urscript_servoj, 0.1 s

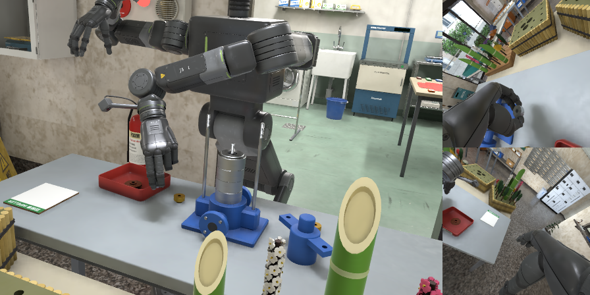R joints 113 96 -70 140 -86 91 -136, 292 -340 322, 0 0 -100, 100 0 0, 96, tips 15 -12 123, 21 106 124, 4 106 125, -13 107 122, -28 104 102. L joints 98 11 -113 86 68 -94 118, 519 88 89, -11 11 -99, -72 -69 0, 17, tips 15 -32 123, 24 -65 125, 6 -63 125, -10 -41 57, -21 -41 53. Torso joints 275. Base. Camera 1184 612 455, -83 -45 -31, -50 86 7
servoj([1.9790, 1.6790, -1.2136, 2.4484, -1.4993, 1.5895, -2.3668]) # right
rq_move(0) # right
set_thumb([0.015, -0.012, 0.123]) # right
set_index([0.021, 0.106, 0.124]) # right
set_middle([0.004, 0.106, 0.125]) # right
set_ring([-0.013, 0.107, 0.122]) # right
set_little([-0.028, 0.104, 0.102]) # right
servoj([1.7120, 0.1948, -1.9752, 1.5004, 1.1846, -1.6320, 2.0639]) # left
rq_move(211) # left
set_thumb([0.015, -0.032, 0.123]) # left
set_index([0.024, -0.065, 0.125]) # left
set_middle([0.006, -0.063, 0.125]) # left
set_ring([-0.010, -0.041, 0.057]) # left
set_little([-0.021, -0.041, 0.053]) # left
set_torso([0.275])
set_base([0.000, 0.000, 0.0000])

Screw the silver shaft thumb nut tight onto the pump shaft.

servoj([1.9764, 1.6808, -1.2166, 2.4499, -1.5029, 1.5859, -2.3671]) # right
servoj([1.8063, 0.2051, -1.9125, 1.5062, 1.2773, -1.7260, 2.0416]) # left
rq_move(250) # left
set_thumb([0.017, -0.049, 0.117]) # left
set_index([0.023, -0.054, 0.122]) # left
set_middle([0.006, -0.055, 0.121]) # left
set_ring([-0.010, -0.042, 0.056]) # left
set_little([-0.021, -0.041, 0.051]) # left
set_torso([0.276])
set_base([0.000, 0.000, 0.0003])
